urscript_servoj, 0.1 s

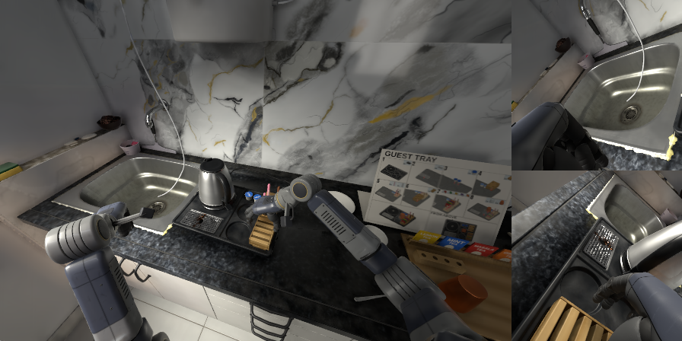R joints 24 54 -62 83 66 -75 -30, 515 -8 931, 1 0 -100, 31 95 1, 79, tips 15 0 124, 24 94 125, 7 94 125, -10 40 66, -21 39 59. L joints 17 19 13 124 -5 -91 -2, 443 397 1005, 21 12 -97, -83 -50 -25, 0, tips 21 -44 80, 17 -48 125, 6 -44 74, -10 -40 66, -22 -39 60. Torso joints 598. Base. Camera 122 6 1473, 79 2 -61, 3 -100 0
servoj([0.4242, 0.9412, -1.0749, 1.4424, 1.1517, -1.3008, -0.5178]) # right
rq_move(45) # right
set_thumb([0.015, 0.000, 0.124]) # right
set_index([0.024, 0.094, 0.125]) # right
set_middle([0.007, 0.094, 0.125]) # right
set_ring([-0.010, 0.040, 0.066]) # right
set_little([-0.021, 0.039, 0.059]) # right
servoj([0.2913, 0.3357, 0.2218, 2.1670, -0.0788, -1.5943, -0.0281]) # left
rq_move(255) # left
set_thumb([0.021, -0.044, 0.080]) # left
set_index([0.017, -0.048, 0.125]) # left
set_middle([0.006, -0.044, 0.074]) # left
set_ring([-0.010, -0.040, 0.066]) # left
set_little([-0.022, -0.039, 0.060]) # left
set_torso([0.598])
set_base([0.000, 0.000, 0.0000])

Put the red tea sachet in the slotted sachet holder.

servoj([0.4378, 0.9361, -1.0749, 1.4575, 1.1526, -1.3051, -0.5196]) # right
set_index([0.023, 0.093, 0.125]) # right
set_ring([-0.010, 0.040, 0.065]) # right
set_little([-0.021, 0.040, 0.059]) # right
servoj([0.2857, 0.3315, 0.2177, 2.1843, -0.0856, -1.6034, -0.0231]) # left
set_ring([-0.010, -0.040, 0.067]) # left
set_base([-0.011, -0.025, 0.0508])
